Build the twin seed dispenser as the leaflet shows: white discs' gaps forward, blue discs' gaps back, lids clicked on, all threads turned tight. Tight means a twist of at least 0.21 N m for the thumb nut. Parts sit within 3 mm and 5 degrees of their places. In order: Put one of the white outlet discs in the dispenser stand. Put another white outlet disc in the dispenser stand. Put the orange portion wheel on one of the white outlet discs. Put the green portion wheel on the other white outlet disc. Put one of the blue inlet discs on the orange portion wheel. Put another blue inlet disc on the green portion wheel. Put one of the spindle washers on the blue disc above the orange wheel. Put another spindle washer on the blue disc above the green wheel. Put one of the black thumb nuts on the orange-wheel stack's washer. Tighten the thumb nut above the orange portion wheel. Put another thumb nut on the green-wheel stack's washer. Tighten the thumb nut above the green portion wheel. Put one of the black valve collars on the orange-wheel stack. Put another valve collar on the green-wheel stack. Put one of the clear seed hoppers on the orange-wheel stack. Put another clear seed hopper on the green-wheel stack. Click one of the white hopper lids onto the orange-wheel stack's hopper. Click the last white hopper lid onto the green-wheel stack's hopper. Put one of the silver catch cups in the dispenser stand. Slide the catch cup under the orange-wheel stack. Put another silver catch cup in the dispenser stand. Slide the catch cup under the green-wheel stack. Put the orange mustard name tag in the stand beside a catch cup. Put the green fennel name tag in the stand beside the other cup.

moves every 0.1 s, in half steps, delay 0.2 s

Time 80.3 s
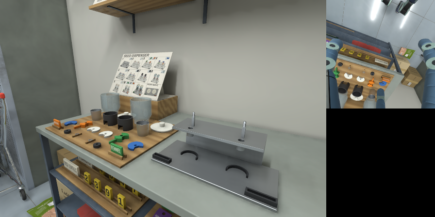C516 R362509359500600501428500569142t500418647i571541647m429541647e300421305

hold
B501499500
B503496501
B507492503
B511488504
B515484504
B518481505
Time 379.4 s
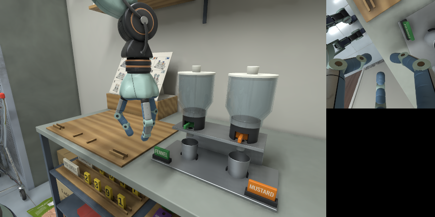C516 R484544350501600500600499493040t500472646i525514647m476514646e425425320

hold
hold
hold
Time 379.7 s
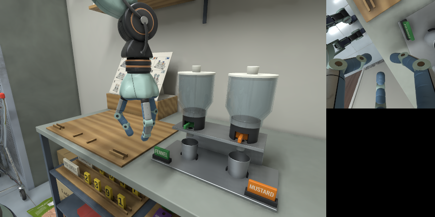C516 R484544350501600500600499493040t500472646i525514647m476514646e425425320

done
